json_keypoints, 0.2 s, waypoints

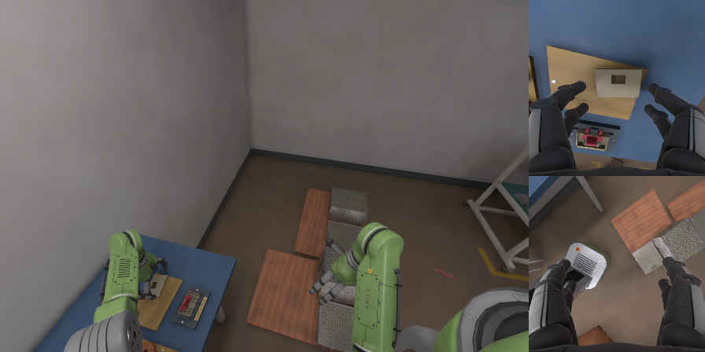R 367 -277 1012, 14 17 -97, 52 -85 -7, 126, tips 18 -74 147, 18 74 147, -18 74 147, -18 -74 147. L 543 324 859, 0 -1 -100, 97 -24 0, 88, tips 18 52 146, 18 -52 146, -18 -52 146, -18 52 146. Base. Camera 117 -15 1691, 74 -14 -65, -19 -98 0
{"right": {"points": [349.6, -297.2, 1129.2, 329.3, -214.3, 1017.6, 404.6, -339.0, 1006.9], "thumb": [18.4, -73.8, 146.7], "index": [18.4, 73.6, 146.7], "middle": [-18.4, 73.6, 146.7], "ring": [-18.4, -73.6, 146.7]}, "left": {"points": [542.8, 325.0, 978.8, 594.9, 310.8, 858.9, 490.3, 336.4, 858.8], "thumb": [18.5, 51.7, 146.2], "index": [18.4, -52.0, 146.5], "middle": [-18.4, -52.0, 146.2], "ring": [-18.4, 52.0, 146.2]}, "base": [0.0, 0.0, 0.000]}

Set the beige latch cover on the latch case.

{"right": {"points": [349.3, -297.3, 1129.3, 329.1, -214.4, 1017.7, 404.5, -339.1, 1007.1]}, "left": {"points": [546.3, 329.8, 968.9, 598.7, 316.8, 848.8, 493.1, 342.2, 849.1], "thumb": [18.5, 52.2, 146.2], "index": [18.4, -51.9, 146.6], "middle": [-18.4, -51.8, 146.3], "ring": [-18.4, 52.1, 146.2]}}
